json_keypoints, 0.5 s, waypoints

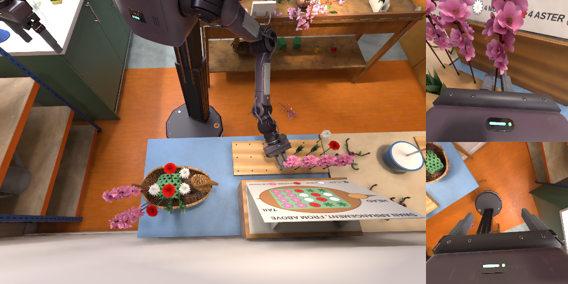R 402 -191 537, 0 -1 -100, 0 -100 1, 110. L 319 695 82, 59 70 -39, 75 -66 -6, 16. Base. Camera 659 493 960, -34 -16 -92, -39 92 -2
{"right": {"points": [401.5, -189.8, 656.5, 401.6, -125.5, 536.1, 401.5, -255.5, 536.9]}, "left": {"points": [247.8, 610.4, 128.3, 332.6, 683.0, 80.7, 305.5, 706.9, 82.8]}, "base": [0.0, 0.0, 0.000]}

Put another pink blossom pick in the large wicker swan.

{"right": {"points": [401.2, -189.9, 656.5, 401.4, -125.5, 536.2, 401.3, -255.5, 536.9]}, "left": {"points": [247.8, 609.8, 139.9, 326.7, 687.7, 92.9, 311.4, 701.2, 94.0]}, "base": [0.1, 0.0, 0.000]}
